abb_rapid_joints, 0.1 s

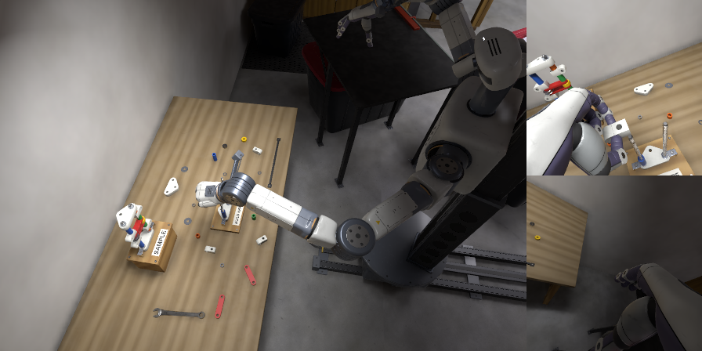R joints 123 39 -81 103 -91 97 -116, 507 -133 415, 0 0 -100, 100 0 0, 96, tips 15 -12 123, 21 106 124, 4 106 125, -13 107 122, -28 104 102. L joints 89 70 -76 65 86 -58 26, 650 569 221, 19 -27 -94, -90 -44 -5, 6, tips 18 -32 107, 19 -60 108, 6 -45 62, -10 -43 56, -22 -42 51. Torso joints 608. Base. Camera 184 936 1157, 33 -45 -83, -85 -53 -4
T_ROB_R: MoveAbsJ [123.1,39.0,-80.7,102.8,-91.4,97.3,-116.5], vmax, fine, tool0;
T_ROB_R: g_MoveTo 96.0;
T_ROB_R: Set_thumb [14.9,-12.0,123.1];
T_ROB_R: Set_index [21.1,105.6,124.2];
T_ROB_R: Set_middle [3.9,106.3,125.3];
T_ROB_R: Set_ring [-12.5,106.7,121.6];
T_ROB_R: Set_little [-28.1,104.4,102.2];
T_ROB_L: MoveAbsJ [89.2,70.0,-76.1,64.8,85.9,-58.1,25.6], vmax, fine, tool0;
T_ROB_L: g_MoveTo 6.0;
T_ROB_L: Set_thumb [18.2,-31.5,106.8];
T_ROB_L: Set_index [18.9,-60.1,108.1];
T_ROB_L: Set_middle [6.5,-45.0,62.4];
T_ROB_L: Set_ring [-10.1,-43.3,55.5];
T_ROB_L: Set_little [-21.9,-42.1,50.6];
Set_torso [607.6];
Set_base [0.0,0.0,0.0];

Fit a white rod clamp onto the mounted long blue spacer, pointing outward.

T_ROB_L: MoveAbsJ [88.8,70.0,-75.3,65.3,88.0,-58.5,22.3], vmax, fine, tool0;
T_ROB_L: g_MoveTo 0.0;
T_ROB_L: Set_thumb [18.6,-38.1,103.3];
T_ROB_L: Set_index [20.1,-51.3,103.6];
T_ROB_L: Set_ring [-10.2,-43.7,55.3];
T_ROB_L: Set_little [-21.5,-42.0,50.6];
